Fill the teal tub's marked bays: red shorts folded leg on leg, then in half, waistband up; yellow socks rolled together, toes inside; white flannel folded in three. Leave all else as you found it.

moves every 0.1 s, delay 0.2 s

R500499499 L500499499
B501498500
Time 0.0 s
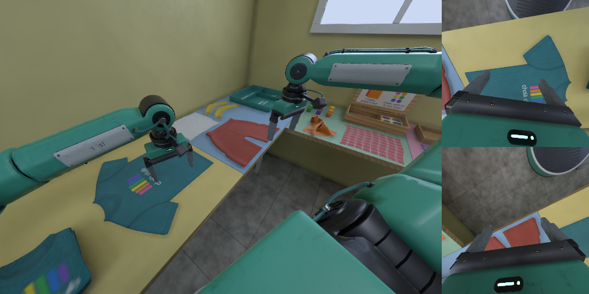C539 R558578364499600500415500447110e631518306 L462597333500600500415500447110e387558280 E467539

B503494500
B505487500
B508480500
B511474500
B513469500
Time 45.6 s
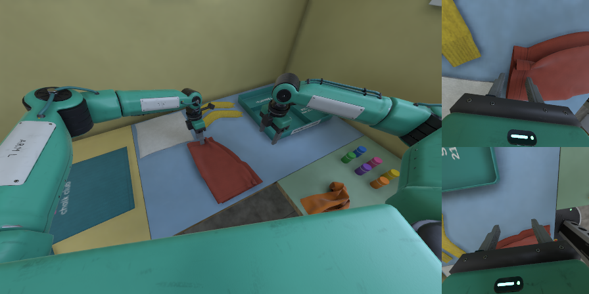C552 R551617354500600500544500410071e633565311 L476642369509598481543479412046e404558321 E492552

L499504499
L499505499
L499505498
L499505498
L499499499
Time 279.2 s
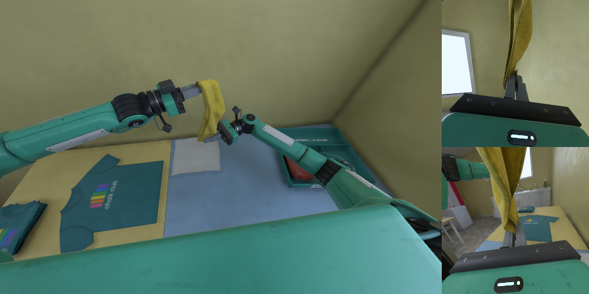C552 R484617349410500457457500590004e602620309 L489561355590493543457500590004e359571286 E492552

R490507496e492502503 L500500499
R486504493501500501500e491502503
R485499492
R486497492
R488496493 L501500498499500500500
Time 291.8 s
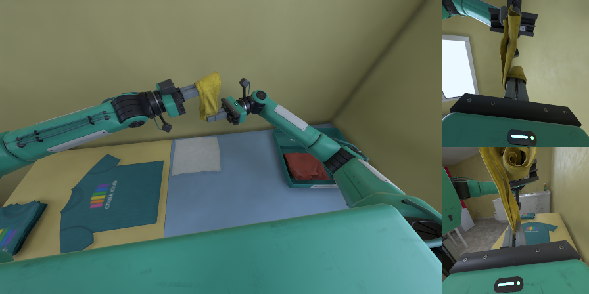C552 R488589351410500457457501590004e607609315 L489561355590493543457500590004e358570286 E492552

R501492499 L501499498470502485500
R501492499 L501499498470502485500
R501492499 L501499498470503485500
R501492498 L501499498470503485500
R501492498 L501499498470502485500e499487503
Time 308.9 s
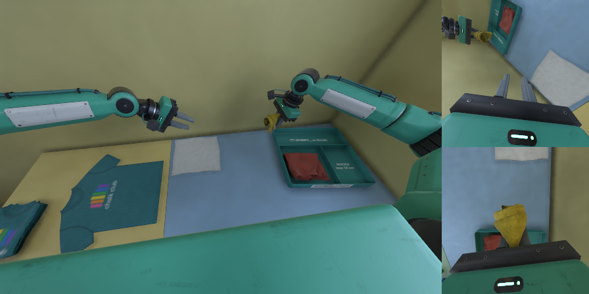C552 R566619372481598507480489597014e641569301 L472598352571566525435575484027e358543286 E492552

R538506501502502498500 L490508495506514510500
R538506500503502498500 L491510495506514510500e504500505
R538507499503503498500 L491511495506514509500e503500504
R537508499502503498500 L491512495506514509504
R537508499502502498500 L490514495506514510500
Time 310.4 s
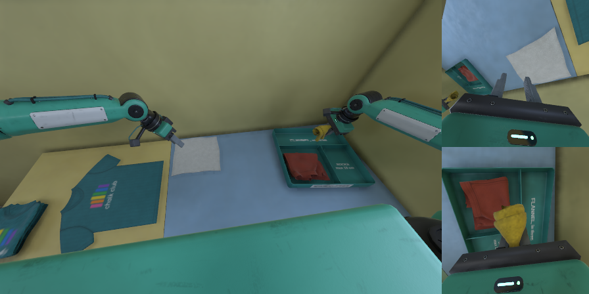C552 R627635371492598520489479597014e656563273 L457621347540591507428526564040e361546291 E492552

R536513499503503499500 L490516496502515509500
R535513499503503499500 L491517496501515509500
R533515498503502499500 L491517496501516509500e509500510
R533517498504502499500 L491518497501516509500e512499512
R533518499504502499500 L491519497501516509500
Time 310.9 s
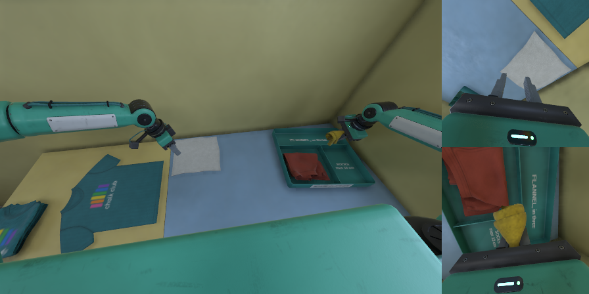C552 R650644371495597525492474596014e658562268 L452632345524597502450510586040e365547296 E492552

R533519499504502499500 L491520496501516509500
R531519498503502499500 L491520497501515509500
R528518498503502499500 L491518497501514509500
R524517498503502500500 L493516497501512508500
R519513498503502500500 L495513497501510506500
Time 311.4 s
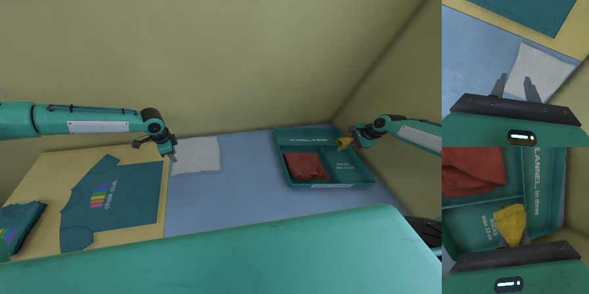C552 R666653370498595531494469595014e658564268 L448642344509600500474503596040e369548300 E492552

R513508498 L496509498500507504500
R507503499 L497504499500504502500
R501499499
hold
R499498499
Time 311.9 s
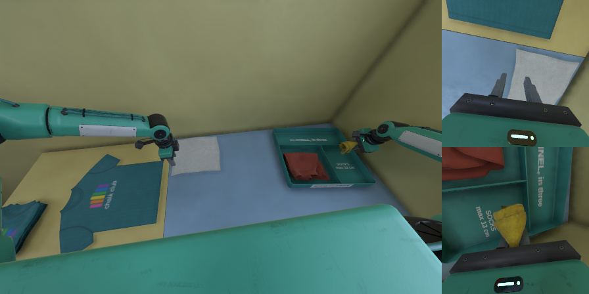C552 R674659370498594533496466594014e657566269 L446647343500600500488500599040e373549303 E492552

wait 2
L499500499
R498498500
hold
R499498499
L499499499
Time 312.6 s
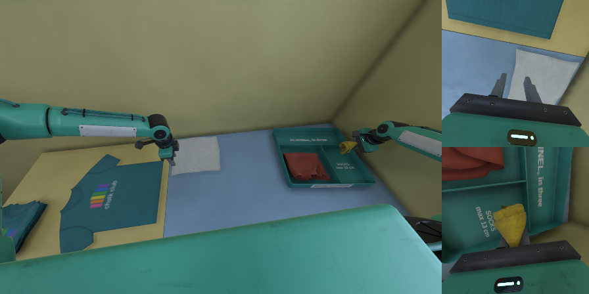C552 R674659370498594533496467594014e657566269 L446647343500600500487500599040e373549303 E492552

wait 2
R499502501501501500500e498499505
R500506502
R500511503502502500500
R500516503503503500500
R500517501503503500500
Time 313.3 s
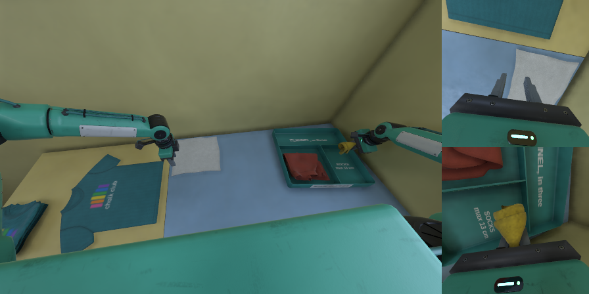C552 R674663371499594535497465594014e656567271 L446648343500600500487500599040e373550303 E492552

R499516499503502500500
R499515497504501500500
R500512495504501500500
R500508494504501500500
R499505495
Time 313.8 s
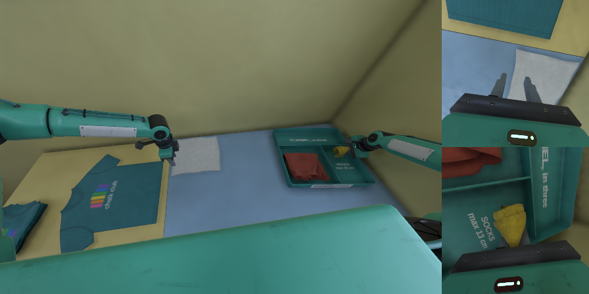C552 R674672371500592540500460592014e655571272 L446648343500600500487500599040e373550303 E492552

hold
R499499499501500500500
hold
hold
hold
hold
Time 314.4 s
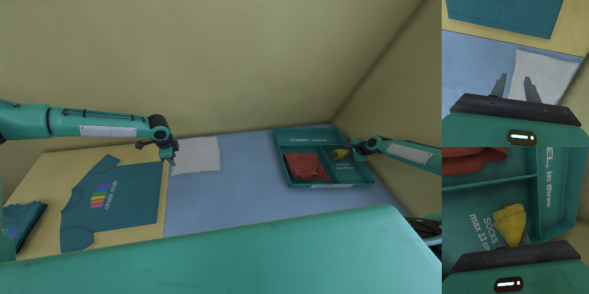C552 R674674370500591542500458591014e656571272 L446648343500600500487500599040e373550303 E492552

hold
R499499498
R499501496502500500500
R499502495
R500502495502500501500
R499501495502500501500
R499501495503500500500
R499501495503500500500
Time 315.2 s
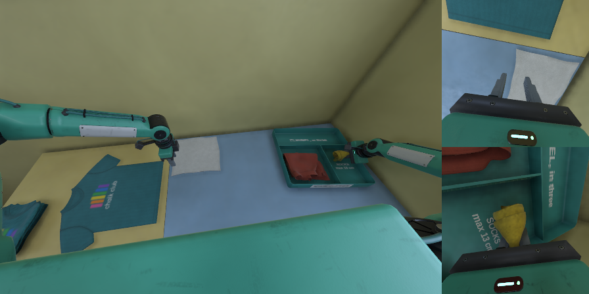C552 R674676368499590544500456590014e656571271 L446648343500600500487500599040e373550303 E492552

R499501494
R499501495502501500500
R499501494503500500500
R499500494503500500500
R500500494503501500500
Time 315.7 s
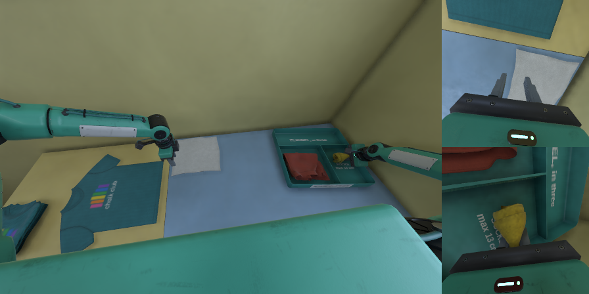C552 R674677365499588548499452588014e657570268 L446648343500600500487500599040e373550303 E492552

R499500495
R499500495502500500500
R499500494503500500500
R499500494503500500500
R500500494502500500500
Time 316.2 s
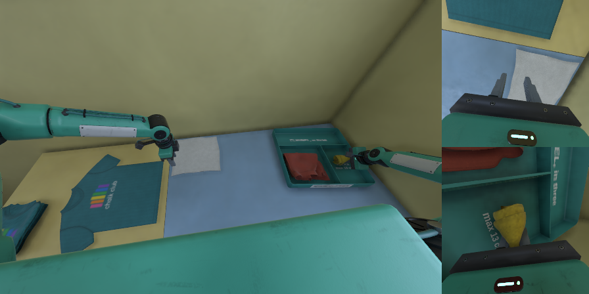C552 R674678363500586552500448586014e657569266 L446648343500600500487500599040e373550303 E492552

R500499494502500500500
R500499494
R499499495502501500500
hold
hold
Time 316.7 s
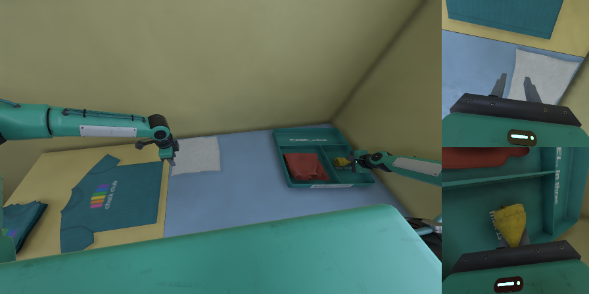C552 R675679360500584554499446584014e658568265 L446648343500600500487500599040e373550303 E492552

R499499499
hold
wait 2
R499497500500500501514
R499496501500499501525
R499496501499499500500
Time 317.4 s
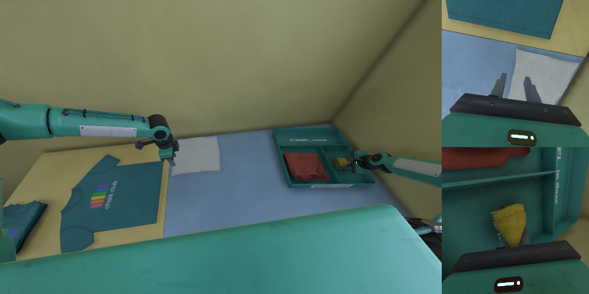C552 R674679360500584554500446584014e658568265 L446648343500600500487500599040e373550303 E492552

R498499498496500500518
R498497497495500500500
R498500493493499500518
R499498491492500500500
R499501488491500500517
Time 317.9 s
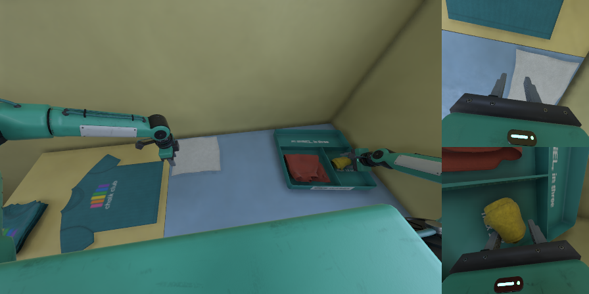C552 R675676360499587550499450587065e658567265 L446648344500600500487500599040e373550304 E492552

R500499489491500500500
R500500489491500500506
R500497492492500500500
R499493495493500500500
R499485497494500500500
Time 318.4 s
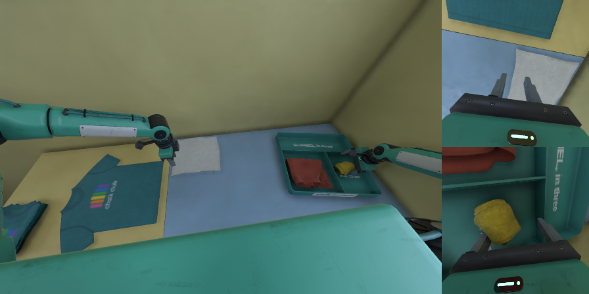C552 R674676355499594534500466594096e658566265 L446648344500600500487500599040e373550304 E492552

R500476498494500499500
R500468499
R500464499499500500500
R499463498
R499465498
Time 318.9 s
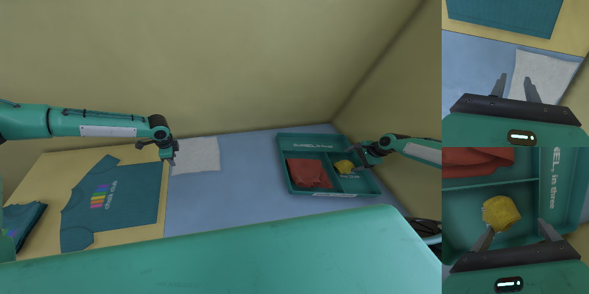C552 R675663354500597525500475597096e659561262 L446648343500600500487500599040e373550303 E492552

R500472499
R500480500
R499489500
hold
hold
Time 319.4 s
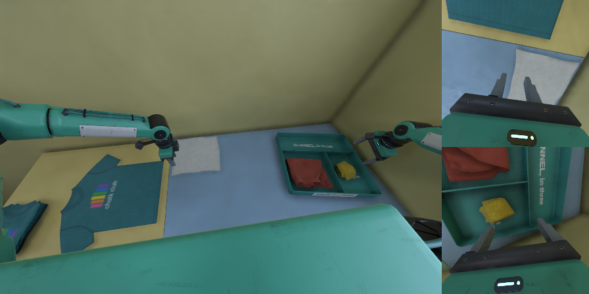C552 R675650354499597525500475597096e660556257 L446648344500600500487500599040e373550304 E492552

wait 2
R499499500500500499493
R499501504498500498500
R499503510496501496479
R500508517493502492500
R500512521491503490484
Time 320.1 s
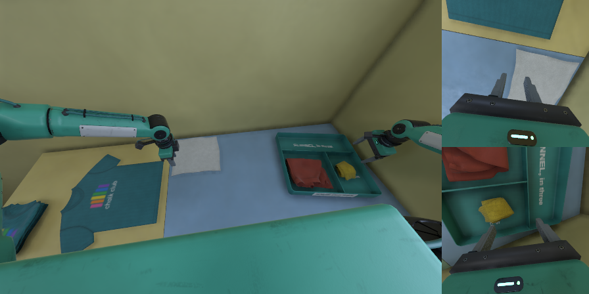C552 R675651356501597523499477597079e660558259 L446647344500600500487500599040e373550304 E492552

R499515521490504489500e487524539
R500516519491504489486
R500517517492503489500
R501520514492503491493
R501523512
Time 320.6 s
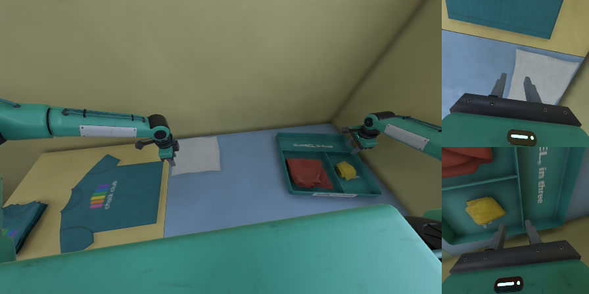C552 R675660367521598503503496600044e653571279 L446648343500600500487500599040e373550303 E492552

R500525509499500498500
R501524504500500499500
R501522501500500499497
R501517499500500499507
R500511499501500500500
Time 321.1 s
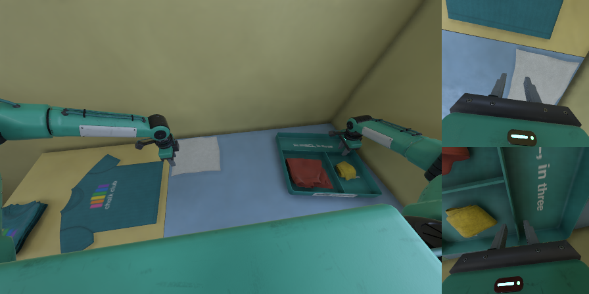C552 R676672372526597498505500600034e647579289 L446648343500600500487500599040e373549303 E492552

R500505498
hold
R499498499
R499498499500500500484
hold
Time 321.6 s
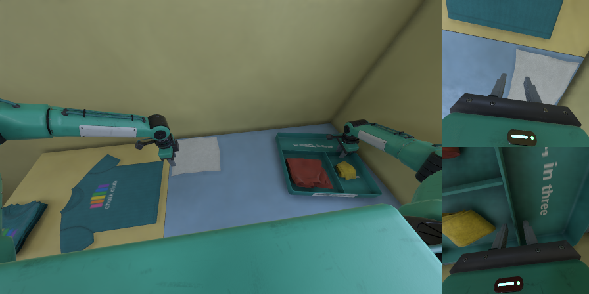C552 R676677372526597499505500600034e645582290 L446647343500600500487500599040e373549303 E492552

hold
hold
R499498499500500500482
hold
hold
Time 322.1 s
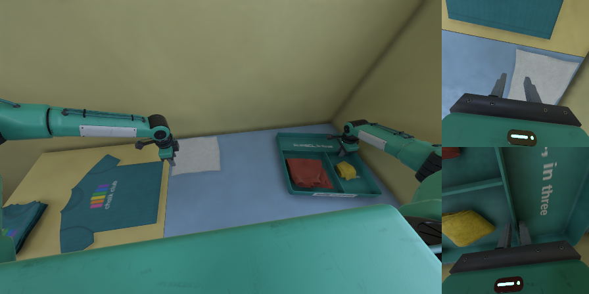C552 R676677372526597499505500600004e645582290 L446648343500600500487500599040e373550303 E492552

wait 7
R499498501500498499500
R499498503
R499498504500497499500
R499498504500497499500
R499498505501497499500
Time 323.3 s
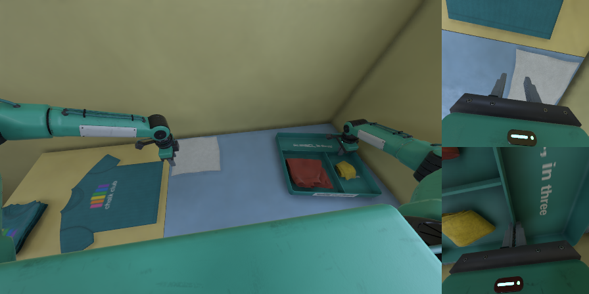C552 R676677373526597499504500600004e644583291 L446648343500600500487500599040e373550303 E492552

R499498506501496499500
R499498507500496499500
R498498507500496499500
R499498506500497499500e494500509
R499498506500497499500
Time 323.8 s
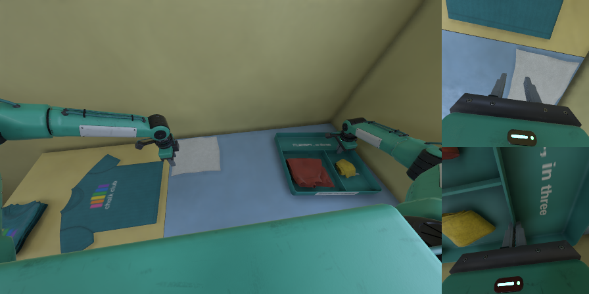C552 R676677376526597500499500600004e642584294 L446648343500600500487500599040e373550303 E492552

R499498506500497499500
R498498506501497499500
R498498506501496499500
R499498506500496499500
R499498506500496499500
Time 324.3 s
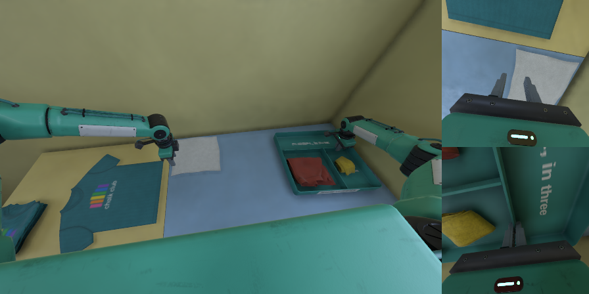C552 R676677380526597502494500600004e640584298 L446647343500600500487500599040e373549303 E492552

R498498506
R499498505501497500500
R499498505501497500500
R498498504
R498498502500498499500
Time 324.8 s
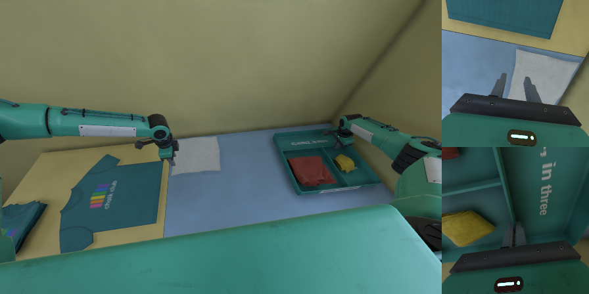C552 R676677384526597503489500599004e637585300 L446647343500600500487500599040e373549303 E492552

R499498500
hold
hold
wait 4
R501497498501499499514
R501497498501499499528
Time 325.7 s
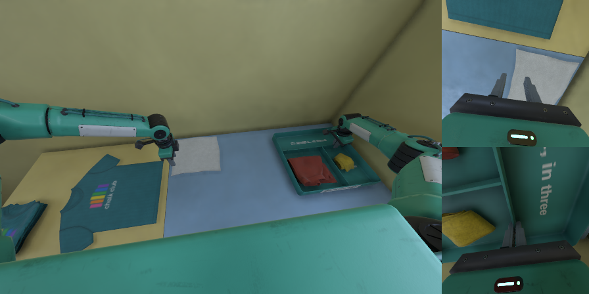C552 R675677385526597503487500599004e637586301 L446647343500600500487500599040e373549303 E492552

R500497498
R498496499500500500500
R497490499
R496484499
R496478498500498500500 L499500499
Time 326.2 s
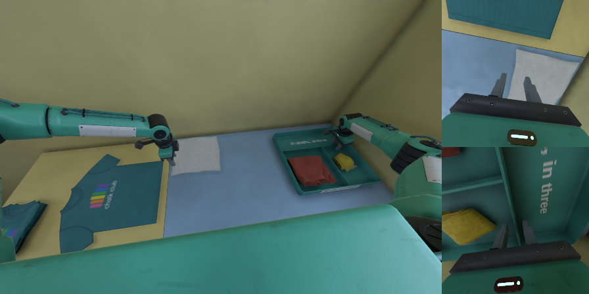C552 R675675385526596504487500599032e638584300 L446647343500600500487500599040e373549303 E492552

R494474497499496500505 L499502498
R487468496498492500500 L499503498
R480465495497488500497 L499504499
R476469493497485501500 L498505499
R472477491496483503500e509486490 L498505499e502501504
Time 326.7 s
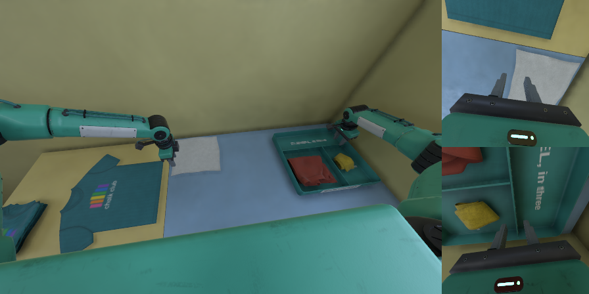C552 R670660384526597504475502597036e645576294 L446648343500600500487500599040e373550303 E492552

R468482488496482503500 L499505499
R464484486496482503500 L499505500
R462486485496482503500 L499505499
R460488485496482503500 L499504499500500500503
R459491485496481503500 L499504499
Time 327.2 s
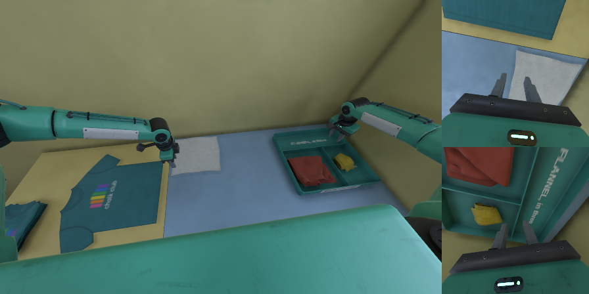C552 R654651379520598505447506585034e649571287 L446652343500600500487500599040e373551304 E492552

R460494486497481503500 L499505499501500500496
R461497488497482503500 L499505499
R462499489497482502500 L499505498
R462499490497482501500 L499505499
R461499491498482502500e496501508 L499505499
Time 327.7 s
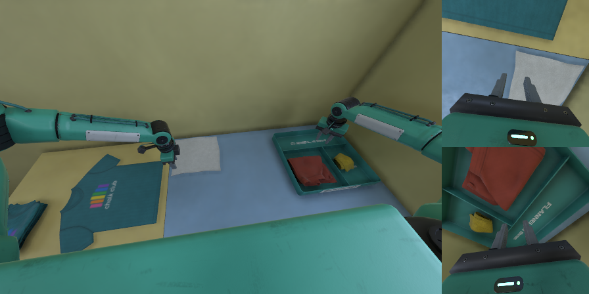C552 R632648373513599505421507561034e651569284 L446654343500600500487500599039e374553304 E492552

R461499491498482502500e496500508 L499504499
R461499491498481502500e495503509 L499504499500500500503
R461500491498481502500e495504509 L499505499
R461500491498482501500 L499505499
R461499491498482501500 L499505499500500500495
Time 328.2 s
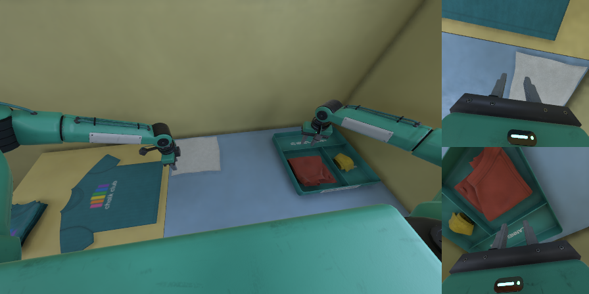C552 R611649369508600505404507529034e650570286 L445658343500600500487500599042e375555305 E492552

R464499491498483501500 L498504499
R478499494499490501500
R492499498 L499500498
hold
R500499499 L500500499
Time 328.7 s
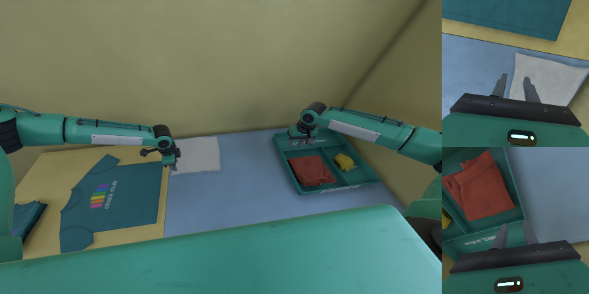C552 R595649365506600504400506502034e647572291 L445660343500600500487500599037e375556305 E492552

hold
hold
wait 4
R499500499
hold
hold
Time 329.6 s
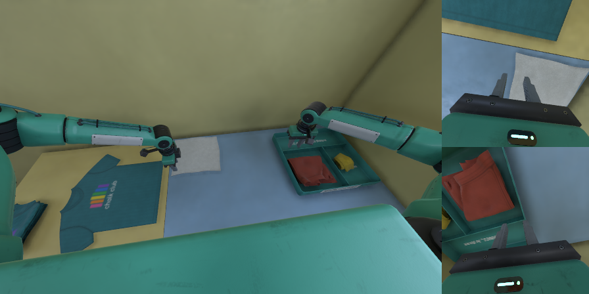C552 R595649366505600504400505503034e647572291 L445660343500600500487500599037e375556305 E492552

hold
R483499496499492501500 L499501499
R466499493498484501500 L499503499
R460499492498481501500 L499505499
R461500491499481501500e487504518 L498505499
R461500491499482502500 L499505499
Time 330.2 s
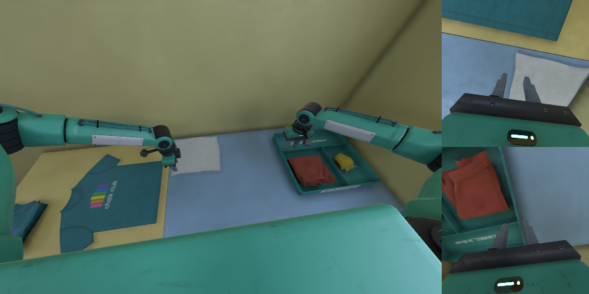C552 R588649364504600503401504491034e645574294 L445661343500600500487500599037e375557305 E492552

R461500491498482502500 L499505499
R461501491498481501500 L499505499
R462501492499481500500 L499504499
R461501492500482500500 L500504499
R461502491500482500500 L500505499
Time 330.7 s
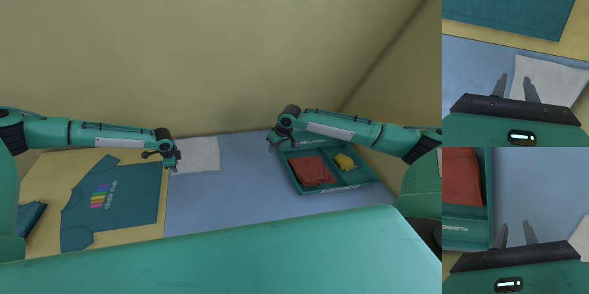C552 R566650361501600501410501456034e638577304 L445664343500600500487500599037e375559306 E492552

R461504491500482500500e476506522 L499505499
R460504491500482500500 L499504499
R460504492500481500500 L499504499
R461506491500481500500 L500505499500500500503
R462507491500482500500 L500505499e504502503
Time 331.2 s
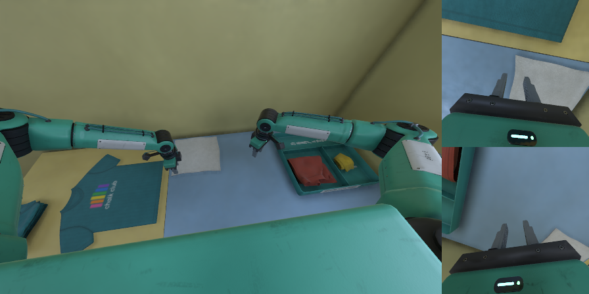C552 R545652357501600500431501428034e626581315 L445667343500600500487500599037e376561306 E492552

R462508492500482500500 L499504499500500500497
R462508492500482500500 L499504499
R463509492500482500500e469506516 L499505499
R465509492500481501500 L500505499
R466510493500481501500 L500505499
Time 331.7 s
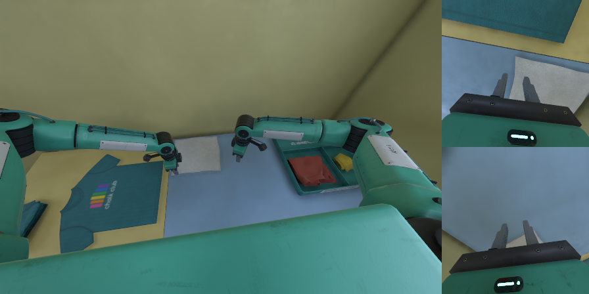C552 R523657353501600500461501408034e610586325 L445670343500600500487500599035e377562306 E492552

R465515493500482500500 L500504499
R463520493500482500500 L500504499
R466524493500484500500 L499504499
R471526494501486500500 L499504499
R479522495501490501500 L500502499
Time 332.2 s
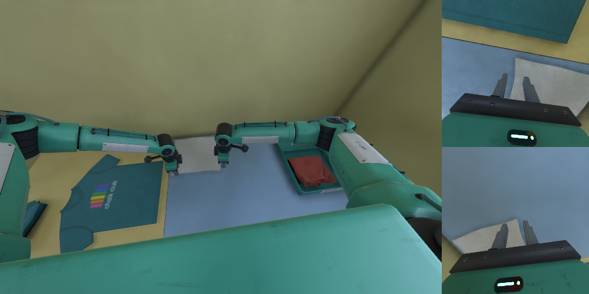C552 R501666349501600500499500400034e588593332 L445673343500600500487500599035e378564307 E492552

R486515496500493501500 L501501499
R494508498
hold
hold
hold
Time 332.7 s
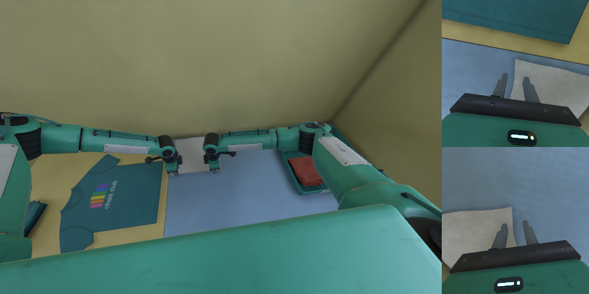C552 R493675348501600500513500401034e581597332 L445674343500600500487500599035e378565307 E492552

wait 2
L501499499
R501499500
hold
R501499499
hold
R501500499
R500502501e497498501 L501502499
R500504502 L501504499
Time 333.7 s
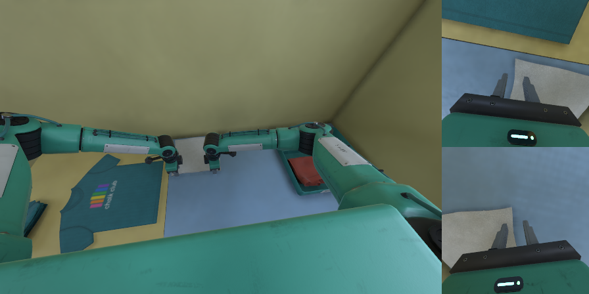C552 R493675348501600500513500401034e582597332 L445674343500600500487500599035e378565307 E492552

R499505504 L501507499
R499507505 L501508499501499500500
R499506504 L501506499
R500504502500500501500 L501504499
R500501500
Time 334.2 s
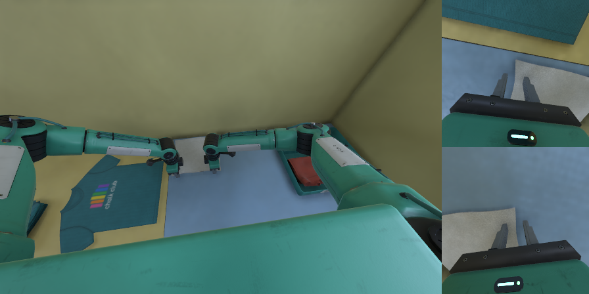C552 R493679350501600500513500401034e580598332 L445678343500600500486500599035e379567307 E492552

hold
L501499500
hold
hold
R500501499 L500501499500501500500
R500502500 L500503499
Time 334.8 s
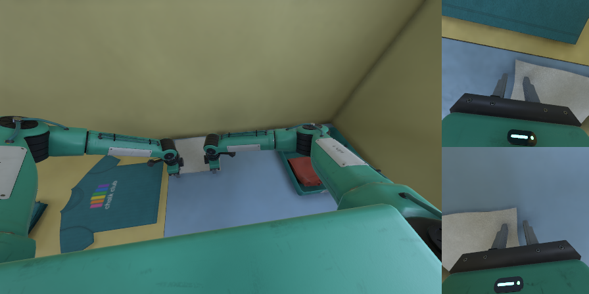C552 R493680351500600500513500401034e580598332 L445679343500600500487500599035e380568307 E492552

R500503500 L500503499
R500503499 L501503500
R500503499 L501503499
R500502499 L500502499
R501502499 L500502499
